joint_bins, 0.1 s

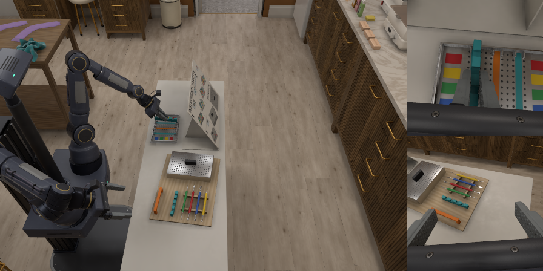R joints 43 -29 16 118 42 51 109, 384 -275 278, 77 29 -57, 35 -94 0, 110. L joints 40 7 9 119 19 13 124, 447 391 51, 61 -2 -79, -3 -100 0, 11. Torso joints 430. Base. Camera 688 -910 1306, -2 68 -73, 100 1 -1

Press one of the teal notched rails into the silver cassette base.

128 128 128 128 128 128 128 255 146 129 147 128 120 126 135 1 128 128 128 128
